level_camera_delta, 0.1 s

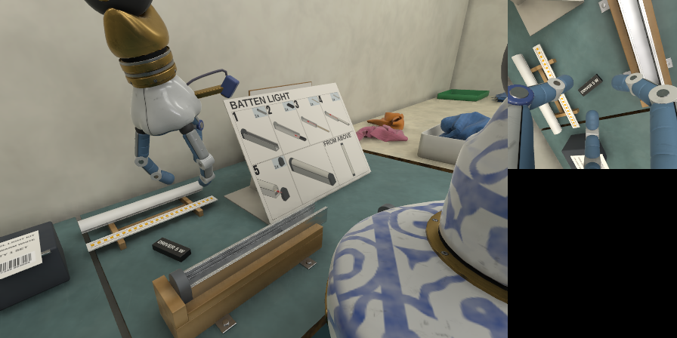R -109 158 392, 9 95 30, -25 32 -92, 52, tips 0 -34 147, 29 17 146, -30 17 146. Base. Camera 351, -2 38 92, 100 5 0

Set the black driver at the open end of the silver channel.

R500500500500500500499t500500500i500500500m500500500 B522502545
